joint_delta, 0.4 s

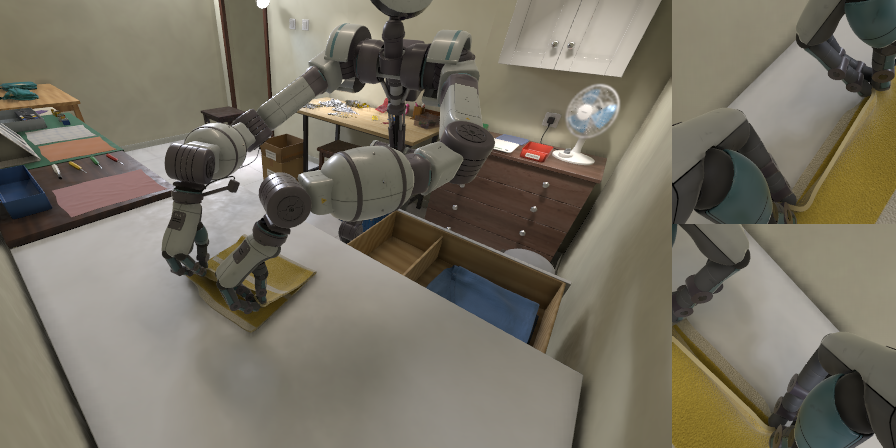R joints 85 20 -49 65 43 -75 19, 932 -121 221, -19 -3 -98, 96 20 -19, 0, tips 21 46 154, 30 63 155, 5 60 154. L joints 99 21 -77 59 69 -61 10, 941 62 227, -15 9 -98, -87 47 18, 0, tips 17 -44 155, 26 -62 154, 6 -61 155. Torso joints 451. Base. Camera 1265 421 736, -74 -38 -55, -49 87 5

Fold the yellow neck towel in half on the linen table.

R509472498422500533467500t503528489i499482492m501491495 L492459503411511513448500t507466487i503517492m500508495 B500500500
